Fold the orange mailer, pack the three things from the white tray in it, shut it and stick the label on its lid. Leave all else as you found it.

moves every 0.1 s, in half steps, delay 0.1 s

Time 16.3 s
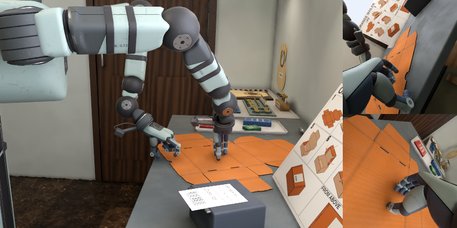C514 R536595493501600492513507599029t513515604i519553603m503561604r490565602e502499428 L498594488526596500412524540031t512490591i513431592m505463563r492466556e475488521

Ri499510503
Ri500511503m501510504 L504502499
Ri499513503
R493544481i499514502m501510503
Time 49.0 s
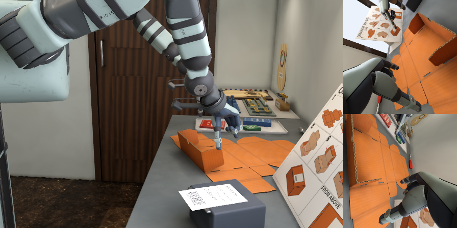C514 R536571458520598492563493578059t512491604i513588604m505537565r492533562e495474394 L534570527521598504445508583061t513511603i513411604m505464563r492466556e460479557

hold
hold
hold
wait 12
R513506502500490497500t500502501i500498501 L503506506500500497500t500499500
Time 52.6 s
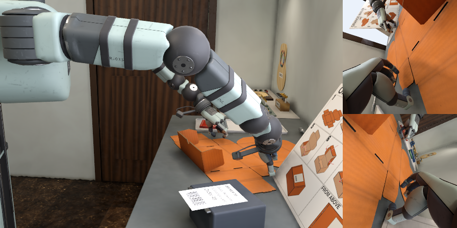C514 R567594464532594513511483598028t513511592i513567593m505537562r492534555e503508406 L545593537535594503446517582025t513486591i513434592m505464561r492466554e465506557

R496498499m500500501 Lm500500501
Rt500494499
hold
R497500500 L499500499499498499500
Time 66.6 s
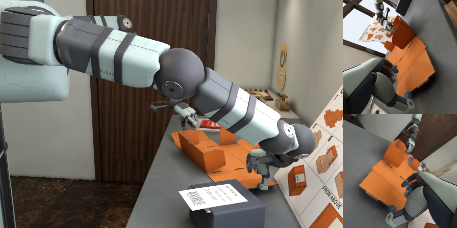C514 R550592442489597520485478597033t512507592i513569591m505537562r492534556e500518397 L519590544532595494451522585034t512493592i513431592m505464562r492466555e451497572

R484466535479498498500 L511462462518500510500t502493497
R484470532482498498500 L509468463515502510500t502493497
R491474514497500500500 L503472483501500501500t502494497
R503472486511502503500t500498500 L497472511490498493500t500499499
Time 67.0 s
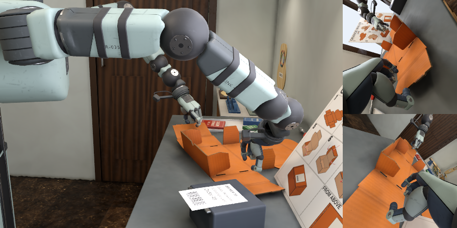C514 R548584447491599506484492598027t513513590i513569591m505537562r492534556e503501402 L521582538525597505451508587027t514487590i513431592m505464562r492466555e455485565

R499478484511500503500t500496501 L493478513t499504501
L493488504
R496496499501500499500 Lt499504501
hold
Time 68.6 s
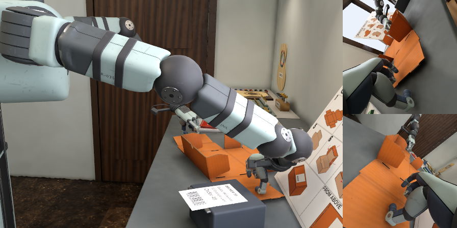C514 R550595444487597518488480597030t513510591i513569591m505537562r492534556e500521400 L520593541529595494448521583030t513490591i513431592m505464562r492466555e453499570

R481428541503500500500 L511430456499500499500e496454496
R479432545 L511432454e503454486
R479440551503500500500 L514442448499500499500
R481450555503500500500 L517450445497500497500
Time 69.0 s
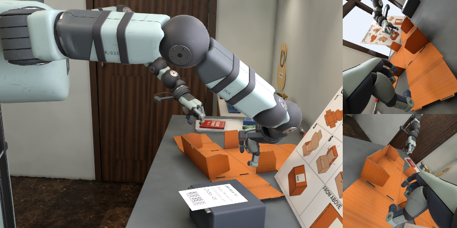C514 R546579456487597520488478597031t512509591i513569591m505537562r492534556e502501400 L524577530530595493448522583030t513490591i513431592m505464562r492466555e454486567

R479460556504500501500 L518460444497500497500
R479468553 L515468447496500499500
R487480532 L508482465
R494492511501500499500 L502494487
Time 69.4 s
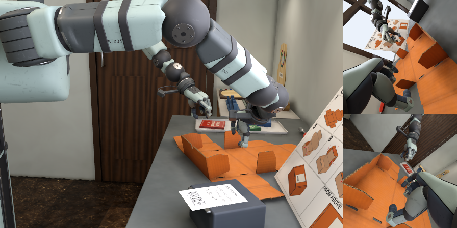C514 R543573466486597522488477597031t512509591i513569591m505537562r492534556e502494403 L527571519531595491449525582030t513490591i513431592m505464562r492466555e456482563

L499498499
R497502494 L497502506
R506514469 L488514528503500500500
R517528445497500500500 L479526553
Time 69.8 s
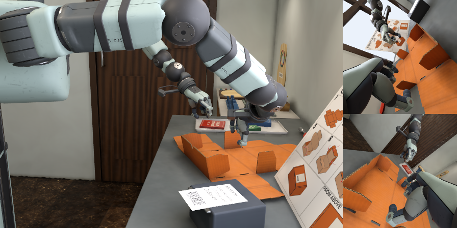C514 R544574464487597522488476596031t512509591i513569591m505537562r492534556e502496402 L527572522531595492449524582030t513490591i513431592m505464562r492466555e455482564

R518534435494500500500 L478534563504500501500
R518536435 L476536565
R520530434496500499500 L476530567503500503500
R518518432496500499500 L476520567503500503500
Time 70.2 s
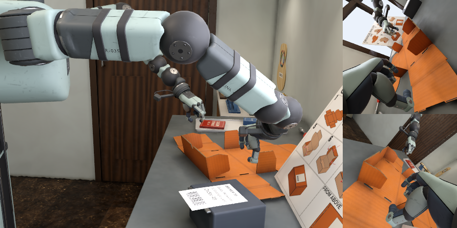C514 R548581451487597520488479597031t512509591i513569591m505537562r492534556e502502399 L522579534530595494448522583030t513490591i513431592m505464562r492466555e453486568

R514488442494500500500 L481490558506500503500
R509460455493500498500 L485460542507500504500
R503436483492500497500 L493438515507500504500
R493430510490500498500 L500430489507500504500e487446487
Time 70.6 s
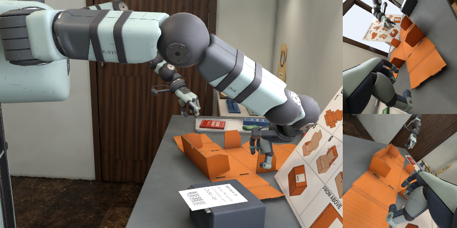C514 R552577440488598515488483598031t512509591i513569591m505537562r492534556e501503395 L519575545527596497448517583030t513490591i513431592m505464562r492466555e448483572

R485434534490500498500 L509432466510500504500e499448476
R481442549492500500500 L516440451510500504500e511452465
R481446555492500500500 L518448444507500504500e518458458
R481452555492500500500 L517454442507500504500e518464458
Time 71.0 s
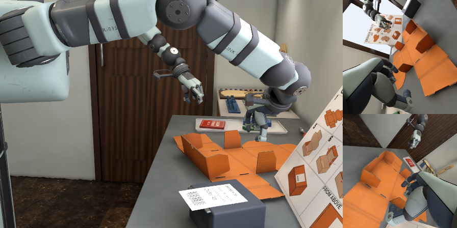C514 R549564448488599509488490599031t512509591i513569591m505537562r492534556e500487398 L521561538524597503447510584030t513490591i513431592m505464562r492466555e447471567

R485470534 L509470463e512480475
Le506496492
hold
hold
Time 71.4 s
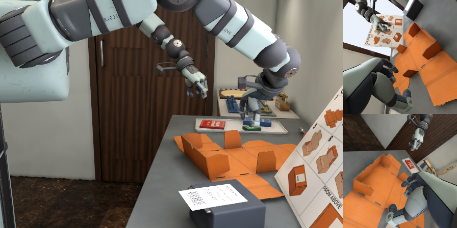C514 R547558454488599505488493599031t512509591i513569591m505537562r492534556e499480402 L523556531523597506447507585030t513490591i513431592m505464562r492466555e448466561

hold
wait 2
L496498501
hold
hold
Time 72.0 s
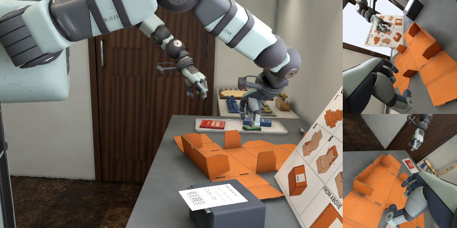C514 R547559454488599506488493599031t512509591i513569591m505537562r492534556e499480402 L523556532523597506447507585030t513490591i513431592m505464562r492466555e448466561

hold
R505514465501502499500 L494516508497502500500
R511530431506502500500 L488532520494502497500
R514538420507502502500 L488538522496502496500
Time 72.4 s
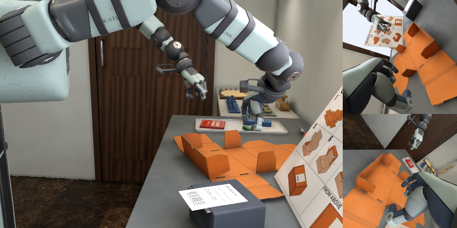C514 R548561449489599507489492599031t512509591i513569591m505537562r492534556e499481401 L522559533523597504448509585030t513490591i513431592m505464562r492466555e448467562

R516540421506502500500 L488540522496502496500
R511550428507502499500 L490550521493502496500
R508560442508502500500 L491560520492502494500
R505572468510502502500 L493572510492500494500
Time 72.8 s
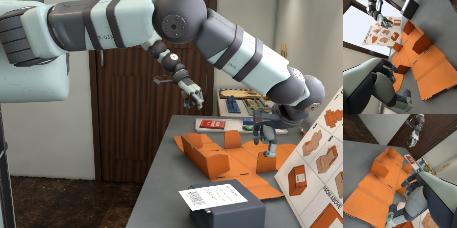C514 R551571432488599513490486599031t512509591i513569591m505537562r492534556e500493391 L521569538526596499450514585030t513490591i513431592m505464562r492466555e449475567

R499578493510500502500 L497580497490500496500
R488568525508500500500 L505570470493500496500
R481546555 L514546445497500497500
R478498563501500499500 L515496438499500499500
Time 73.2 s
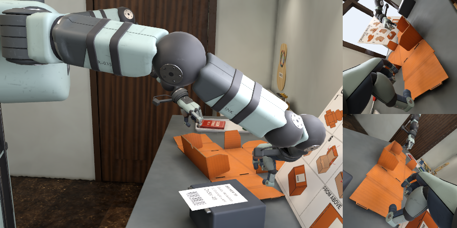C514 R551587434487597519491480597031t512509591i513569591m505537562r492534556e500511391 L522585534529595494450520584030t513490591i513431592m505464562r492466555e453490569

R478454560501500499500 L514454439499500499500
R476436559503500500500 L514438439497500497500
R476442559503500500500 L514444439496500499500
R479452562504500499500e500458511 L517454437496500499500e512480478
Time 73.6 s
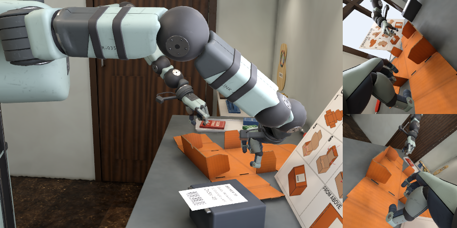C514 R546578447488597520491478597031t512509591i513569591m505537562r492534556e501501395 L525576521530595492450523584030t513490591i513431592m505464562r492466555e457486564

R481464560504500501500 L518464441e515488478
R487480538 L509478463499500499500e510494485
L502492487
hold
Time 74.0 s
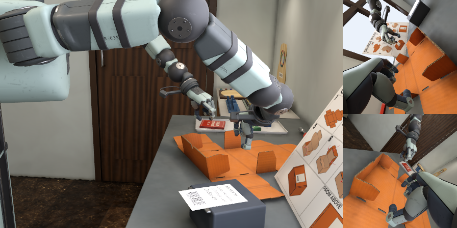C514 R544572457487597522491476597031t512509591i513569591m505537562r492534556e501493397 L529570511531595491451524584030t513490591i513431592m505464562r492466555e459482559

hold
hold
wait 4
L496500507
R500508500499498499500 L489508535501498501500
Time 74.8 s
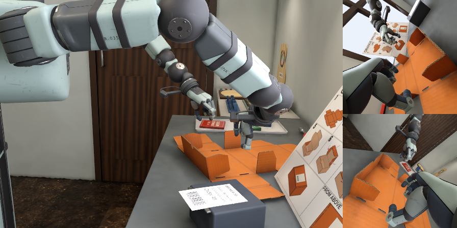C514 R544572457487597522491476597031t512509591i513569591m505537562r492534556e501493397 L529570511531595491451524584030t513490591i513431592m505464562r492466555e459482559

R504518499 L480516566
R509524494499498499500 L477522580503498500500
R510528485497498500500 L477528583
R515532463496498499500 L476532579501498501500
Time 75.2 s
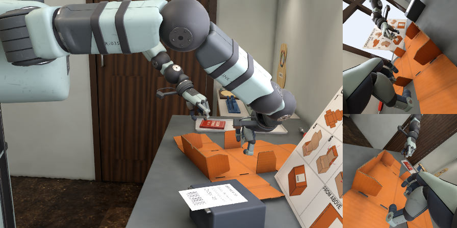C514 R546577456488597521489477597031t512509591i513569591m505537562r492534556e502497398 L525574525531595493449523583030t513490591i513431592m505464562r492466555e455483565

R518532441496498499500 L475532575503498503500
R520516428494500500500 L475514572506500503500
R518490430494500500500 L476490567507500504500
R509454461493500498500 L485454539507500504500
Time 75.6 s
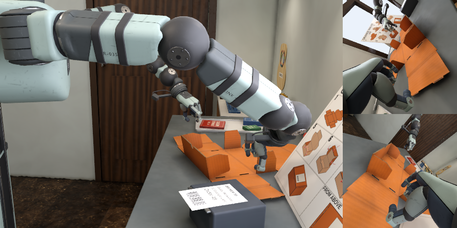C514 R550582443487598517488481598031t512509591i513569591m505537562r492534556e502505396 L520579542529596496448519583030t513490591i513431592m505464562r492466555e451486571

R499426493490500498500 L496428507510500504500e480442494
R488420525489500497500 L506422475510500504500e493440479
R481430546490500498500 L514430451508500506500
R478438560489500500500 L518438438508500506500
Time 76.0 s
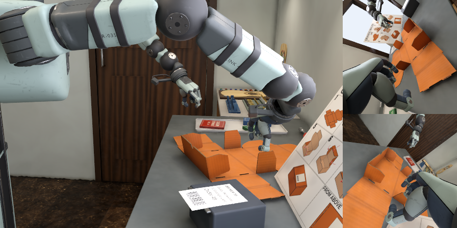C514 R550567444489599511488488599031t512509591i513569591m505537562r492534556e501492395 L520565541526597502448513584030t513490591i513431592m505464562r492466555e446475570

R479446559492500500500 L519446437507500504500
R484466538494502500500 L512466461
L502488487501500501500
hold
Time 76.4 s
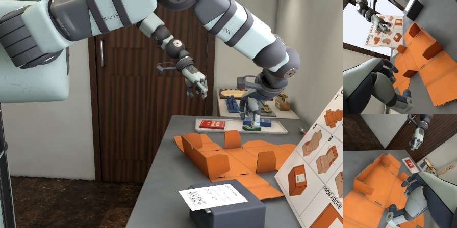C514 R547558454489599505489494599031t512509591i513569591m505537562r492534556e499479402 L523556531523597506447507585030t513490591i513431592m505464562r492466555e448466561

hold
hold
Rt501499503i500503504m500500504r500500501
R497498500t503494509i501509510m499502517r500498511
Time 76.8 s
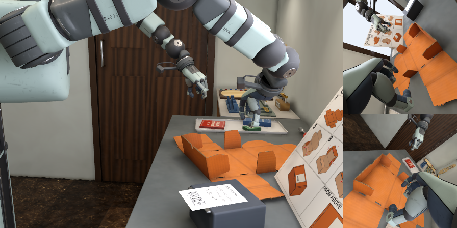C514 R547559454489599505489494599031t512509591i513569592m505537562r492534556e499479402 L523556531522597506447507585030t513490591i513431592m505464562r492466555e448465561

Rt500488512i502517512m498520536r499506531
Rt500484510i503516508m498546538r498537545
Rt499487505i504510503m499545526r498552536
Rt500492500m500532508r499546517
